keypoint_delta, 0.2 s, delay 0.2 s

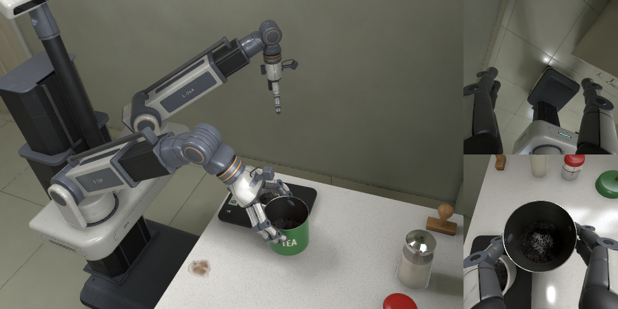R 19 715 611, 62 75 -23, -35 0 -94, 89, tips 0 -54 146, 12 51 147, -12 51 147. L 44 843 1275, 0 100 0, 3 0 -100, 126, tips 0 75 145, 12 -74 147, -12 -74 147. Camera 827, -9 65 76, 99 13 0

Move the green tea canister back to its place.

R591500512497499486507499513t500514500i500489500m500488500 L500500500
